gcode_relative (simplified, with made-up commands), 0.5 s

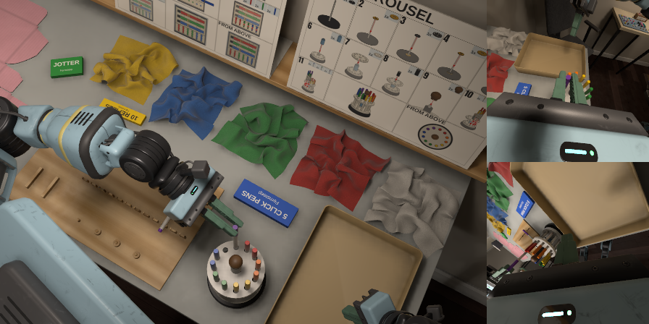R 625 -159 169, -10 51 -86, -11 -86 -50, 0. L 538 90 246, 31 -81 -50, -93 -36 1, 10. Base. Camera 380 -150 1163, 25 33 -91, 80 -60 0

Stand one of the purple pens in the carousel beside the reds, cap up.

T1 G91 G1 X0.0 Y0.0 Z0.0 A0.0 B0.0 C0.0 S0.3
T2 G91 G1 X-0.1 Y-0.3 Z-55.9 A0.0 B0.0 C0.0 S0.0
